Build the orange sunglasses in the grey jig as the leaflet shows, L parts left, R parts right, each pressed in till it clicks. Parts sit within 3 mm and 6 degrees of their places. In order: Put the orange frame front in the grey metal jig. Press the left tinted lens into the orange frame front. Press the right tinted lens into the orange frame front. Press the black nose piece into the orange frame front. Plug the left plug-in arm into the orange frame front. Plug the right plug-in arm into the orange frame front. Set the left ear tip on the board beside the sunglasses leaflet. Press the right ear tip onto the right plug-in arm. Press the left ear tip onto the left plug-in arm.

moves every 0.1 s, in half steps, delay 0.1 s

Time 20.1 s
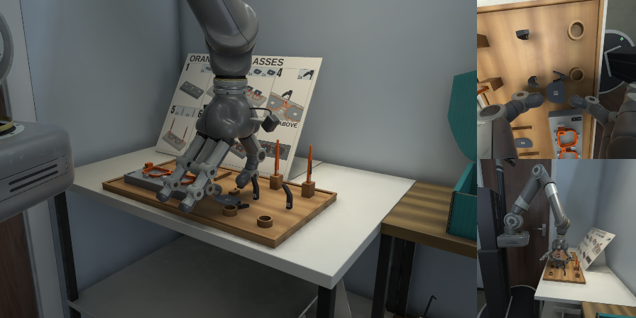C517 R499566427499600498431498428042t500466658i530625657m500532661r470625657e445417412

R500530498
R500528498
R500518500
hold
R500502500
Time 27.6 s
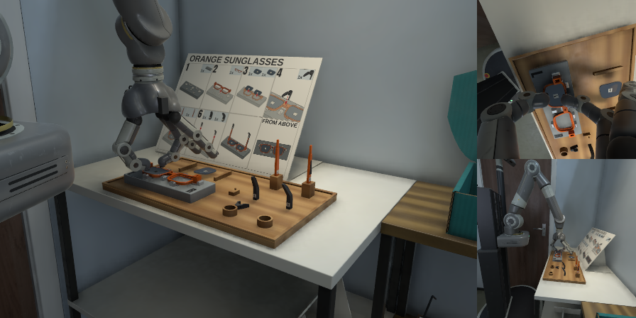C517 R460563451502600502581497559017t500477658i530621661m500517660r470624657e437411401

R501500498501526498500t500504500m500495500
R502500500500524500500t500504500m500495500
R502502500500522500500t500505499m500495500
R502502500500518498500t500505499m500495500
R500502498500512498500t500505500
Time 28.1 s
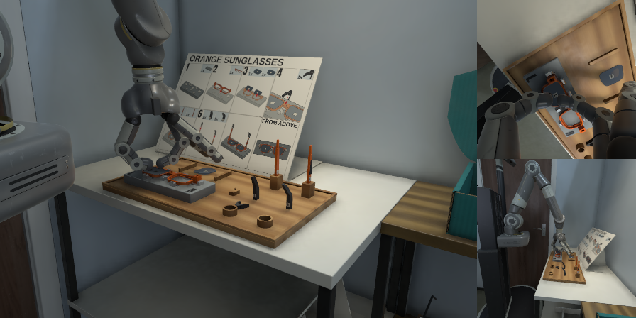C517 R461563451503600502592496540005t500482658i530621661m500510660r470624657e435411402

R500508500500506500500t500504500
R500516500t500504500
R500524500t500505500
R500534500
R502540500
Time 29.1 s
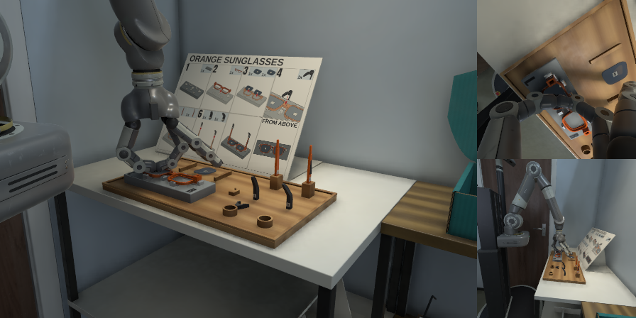C517 R461565451504600501594496534000t500489656i530621661m500508659r470624657e436411404

Rt500502499i500499501m500495497r500493506
Rt500503499i500494505m500493497r500493506
Ri500492506r500492506
R502494500t500501500i500495504m500496498r500496503
R502476500498500500500t500494501i500503498m500505500r500502498
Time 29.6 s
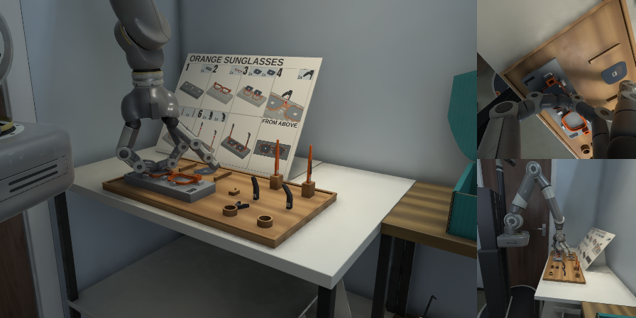C517 R461565451504600501594496534000t500489656i530615665m500508659r470616664e435411404

R501466496493500506500t500487502i500509493m500515501r500508494
R500468494483498515500t500484503m500517501r500509493
R500476492476498519500t500488501
R500482492474498521500i500505496
R499486490475498523500
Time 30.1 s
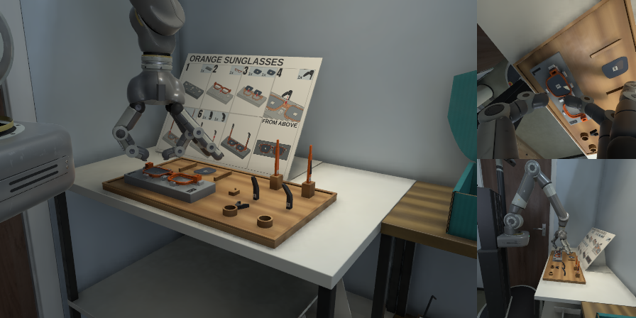C517 R461557449494599488593510535027t500474658i530622660m500524660r470624657e436411402

R502488491475498523500t500499500
R502492491474498521500i500501499
R500494492476500519500
R500494492479500516500
R501496496485498512500
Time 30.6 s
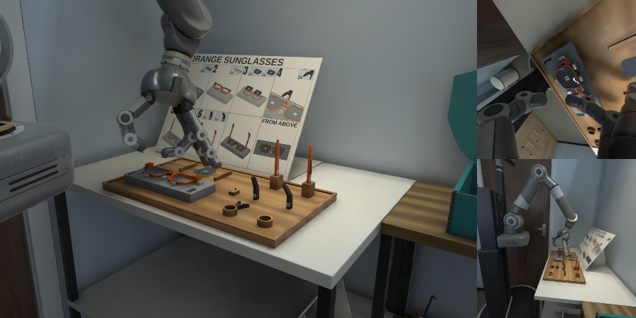C517 R461554446476591466589535530030t500472658i530625657m500525660r470625657e444417412

R500498498492498508500
hold
hold
R501514498e511506503
R502526500
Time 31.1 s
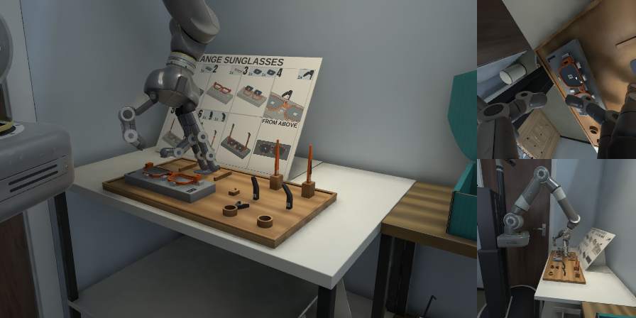C517 R461553445472588461587541529030t500472658i530625657m500525660r470625657e446419415

R498524507
R491512515
R488502519
R490496519
R497486511
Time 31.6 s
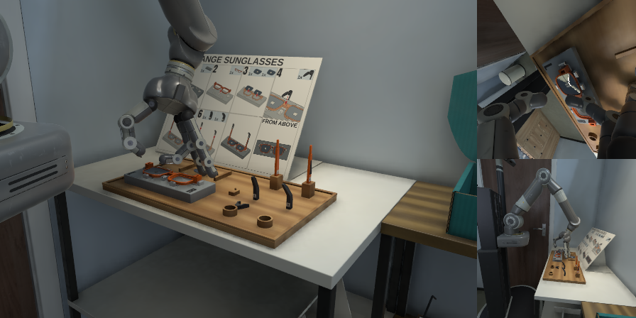C517 R459557448472588461587541529030t500472658i530625656m500525660r470625657e448422418

R500474500500502500500
R501476496
R501486496
R502494500
hold
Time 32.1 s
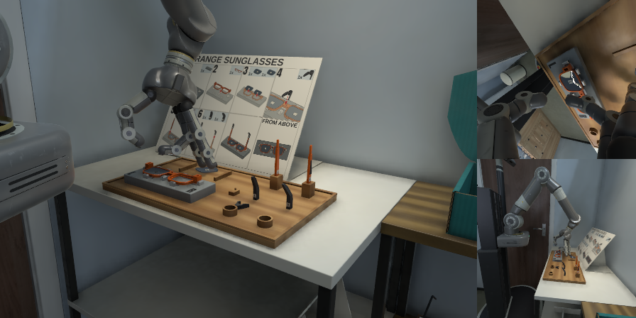C517 R459553449472588462587540528030t500472658i530625657m500525660r470625657e446420416

hold
hold
R508502508500510494500t500494500m500506500
R518504516500524484500
R534508527501542473500
R545512540503560464500
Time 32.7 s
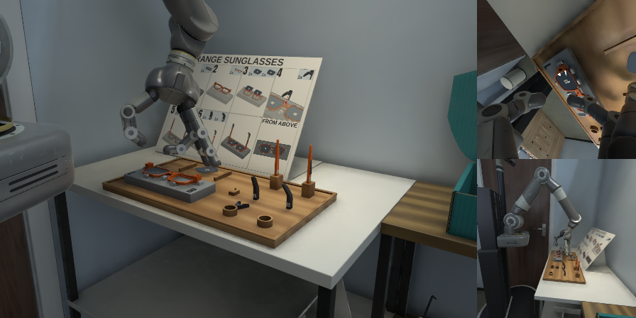C517 R461553450473589464591535520038t500469658i530625657m500529660r470625657e446420416

R553512546505570462500
R555514548507576463500
R557518547512578464500
R557520547514578466500
R553522546515576471500
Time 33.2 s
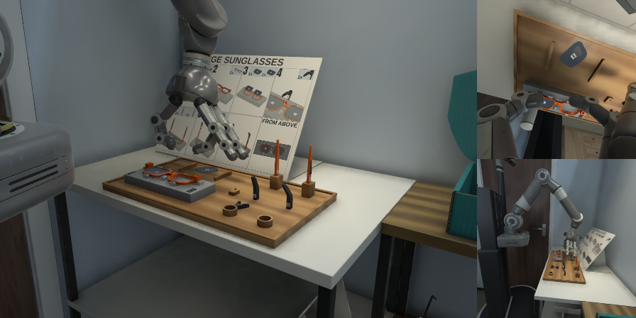C517 R476557463487597482590504458042t500466658i530625657m500531660r470625657e442421419

R548526542517570477500
R537526532514552482500
R523522519512532489500
R511518510507516494500
R505514503
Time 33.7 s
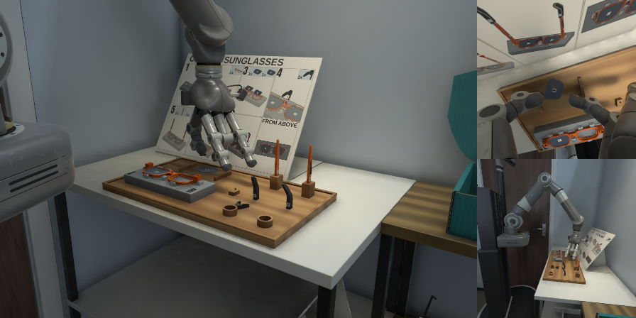C517 R487564473500600497554498416042t500466658i530625657m500531660r470625657e440424425

hold
hold
hold
hold
R500516498
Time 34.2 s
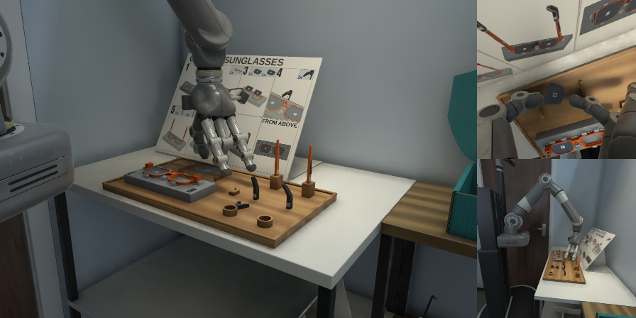C517 R488565474501600498552498415042t500466658i530625657m500531660r470625657e440425426

R499532496
R500530498
R498520500
hold
hold
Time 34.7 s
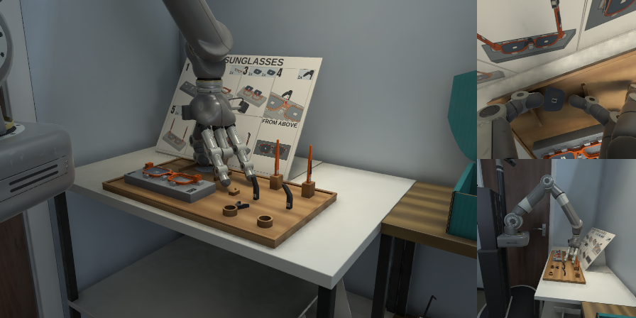C517 R488571473501600498552498415042t500466657i530625657m500531660r470625657e441428429

hold
Rt500505501m500496500
Rt500506500m500495500
hold
Rt500504500m500495500
R501502498m500495500
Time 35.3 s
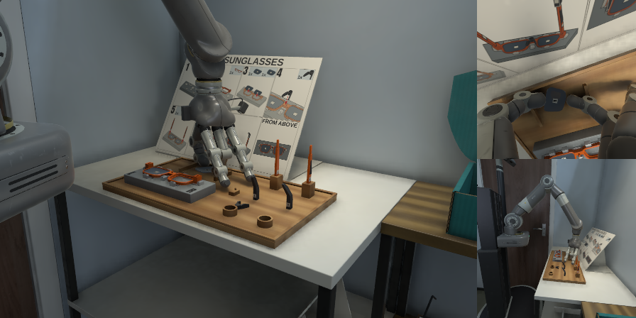C517 R487571473501600498552498415033t500470657i530625657m500527660r470625657e442428429

Rt500503500
Rt500499500m500500501
Rt500500499i500498502m500498499r500499501
R500500498t500501499i500494505m500496498r500496503
R500480498500502500500i500493506r500494505
R498454492500506500500t500503500i500494505m500496499r500494505
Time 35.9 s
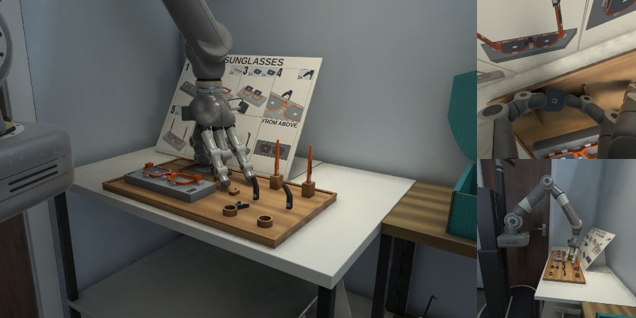C517 R487571473501600498552498415028t500471657i530623659m500523659r470623659e441427429

R490434468500530500500t500504499i500493505r500492506
R480430439500558500500m500496499e461448436
R473452416500578500500i500495504r500495504e460452434
R471480402500590500500i500494504m500495498r500495503e463462445
R469500403498592500500i500496503r500496502e470472454
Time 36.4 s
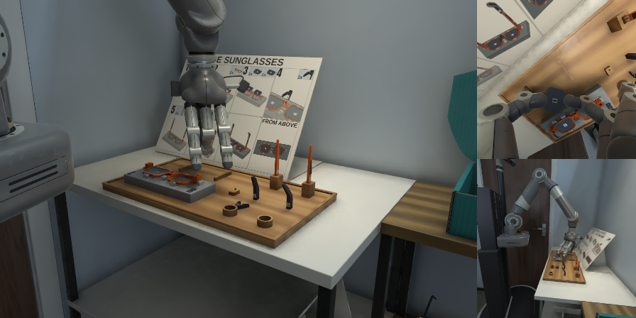C517 R484557461500600499515499401028t500472658i530613666m500523660r470613666e433416415

R471508408498586500500i500499501r500498501
R477516427498568500500t500504499i500499500r500499501
R486520452498544500500i500501499
R494520477496522501500
R498514490498508500500i500499501
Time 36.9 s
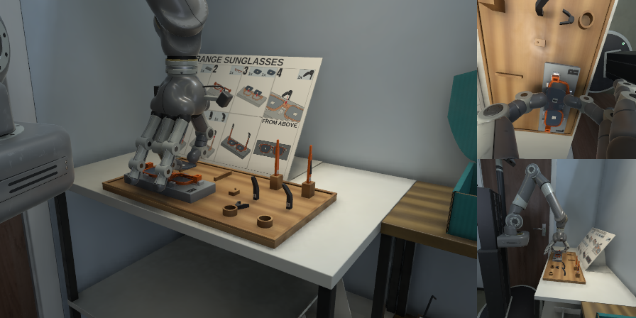C517 R477559440499600499448499415027t500472658i530609669m500523660r470609669e428411406

R499508496
hold
Ri500500499
hold
R500500502i500499500
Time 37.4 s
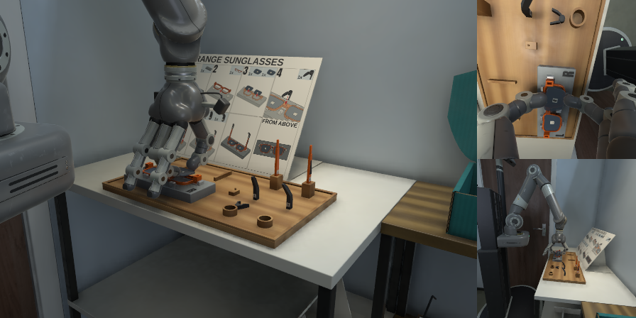C517 R477561438499600499445498417027t500472658i530608670m500523660r470608669e429412408

R499504504500490498500
R499506504501482496500
R499508502501486498500
R500510500
R500510500
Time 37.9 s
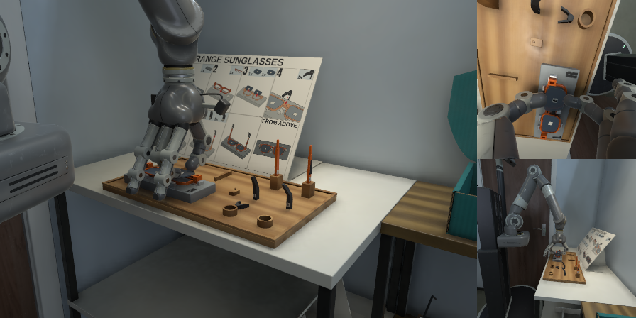C517 R476562439501600499453500412027t500472658i530607669m500523660r470608669e429412408

R500506500
R500502500
hold
hold
Rt500502499m500497499
Rt500501500m500499500
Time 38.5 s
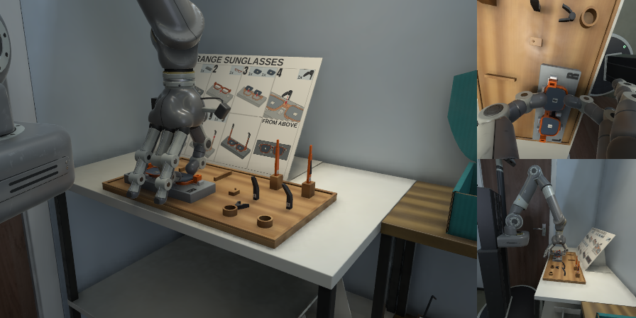C517 R477564439501600499453500412027t500472658i530607670m500523660r470608669e429413410

Rt500498500m500502500
Rt500497500m500503500
Rt500496500m500504500
Rt500498500i500505497m500503500r500505497
Rt500499500i500511493m500502500r500510493
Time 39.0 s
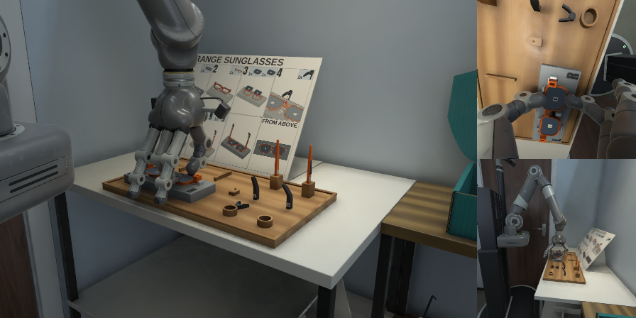C517 R477564439501600499453500412031t500470658i530607670m500525660r470608669e429413410

Rt500501500i500512491r500511491
Ri500510492m500501500r500509493
Ri500507494r500507494
Ri500505496
Rr500502498
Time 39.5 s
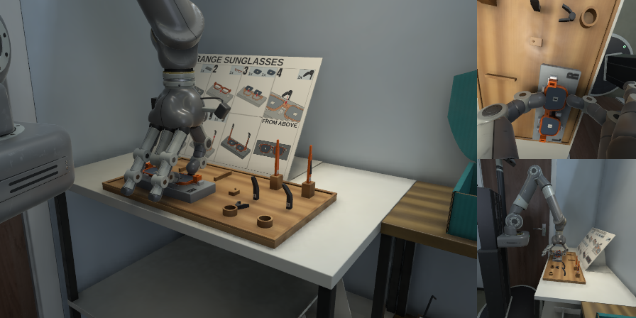C517 R477564439501600499453500412034t500470658i530621659m500527660r470622659e429413410

hold
R500498500500498500500t500505500m500495500r500501499
R500496500500494500500
R500496500500488500500m500495500
R498496500498480500500t500503500m500495500
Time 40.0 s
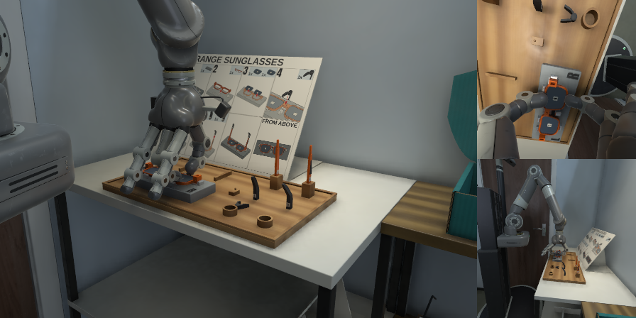C517 R477563439501600499456500410027t500474658i530624657m500524660r470624657e429413409

R498496500498474500500t500503500m500495500
R497498503498470500500t500503500m500495500
R497500503496468501500t500504500m500495500
R497500503497468503500t500504500m500495500
R496500501499470502500t500504500m500495500
